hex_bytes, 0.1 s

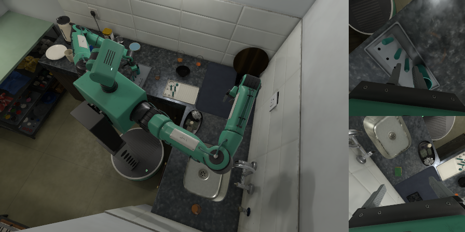R 365 860 472, 0 100 0, -79 0 62, 110. L -308 1301 1031, 1 100 0, -45 1 89, 30. Base. Camera 2223, 3 91 42, 100 -4 0

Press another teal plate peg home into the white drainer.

800800800800800800000805803850800800800BA6800800800
